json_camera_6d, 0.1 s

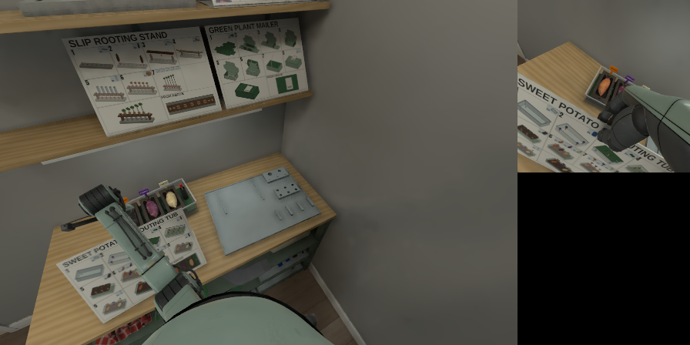R -492 239 740, 8 88 46, -48 -37 80, 0, tips 16 48 147, 31 63 150, 5 64 150, -14 52 67. Base. Camera 948, 0 -70 -71
{"arm": {"position": [-0.492, 0.239, 0.740], "rotation": [-0.875, 0.286, -0.390, -0.476, -0.369, 0.798], "gripper": 0.000, "thumb": [0.016, 0.048, 0.147], "index": [0.031, 0.063, 0.150], "middle": [0.005, 0.064, 0.150], "ring": [-0.014, 0.052, 0.067]}, "base": [0.000, 0.000, 0.000]}

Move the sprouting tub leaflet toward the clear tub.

{"arm": {"position": [-0.493, 0.238, 0.742], "rotation": [-0.875, 0.285, -0.392, -0.477, -0.362, 0.801], "gripper": 0.000, "thumb": [0.021, 0.080, 0.132], "index": [0.027, 0.050, 0.144], "middle": [0.007, 0.048, 0.141], "ring": [-0.014, 0.052, 0.067]}, "base": [0.000, 0.000, 0.000]}
